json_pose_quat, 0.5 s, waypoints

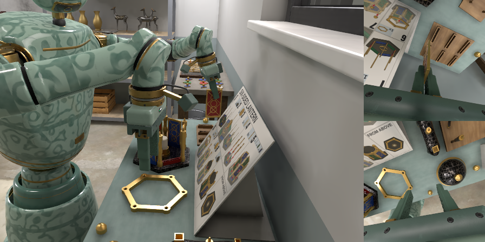R 539 -333 222, 1 0 -100, 3 -100 0, 52. L 620 178 213, 29 11 -95, -35 94 0, 4. Base. Camera 709 -823 516, -19 91 -38, 98 22 3
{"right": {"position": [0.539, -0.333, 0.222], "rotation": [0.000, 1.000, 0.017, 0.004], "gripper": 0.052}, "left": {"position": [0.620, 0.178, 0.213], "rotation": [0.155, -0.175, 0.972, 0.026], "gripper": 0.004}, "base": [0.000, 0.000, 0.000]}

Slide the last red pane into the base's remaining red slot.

{"left": {"position": [0.523, 0.046, 0.268], "rotation": [0.146, -0.295, 0.943, 0.043], "gripper": 0.000}}
